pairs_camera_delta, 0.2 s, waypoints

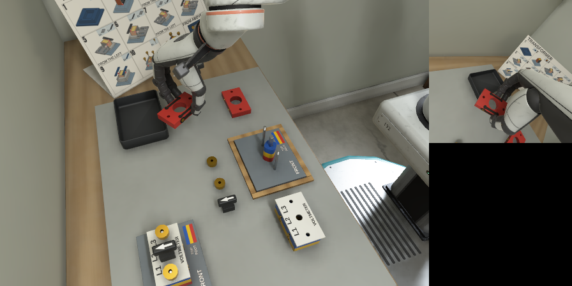R -71 -97 710, 5 62 79, -76 -49 43, 48, tips 21 30 176, 34 100 178, 9 100 178, -14 60 80, -31 59 72. Camera 1426, -5 -61 -79

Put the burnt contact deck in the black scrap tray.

position x=-29 y=-4 z=+12 rotation rx=+0.8 ry=+5.5 rz=+7.0 grip=-14 thumb thumb_x=+2 thumb_y=+24 thumb_z=-5 index index_x=-2 index_y=-13 index_z=-3 middle middle_x=+0 middle_y=-11 middle_z=-3 ring ring_x=+0 ring_y=+0 ring_z=+0 little little_x=+1 little_y=+0 little_z=+0
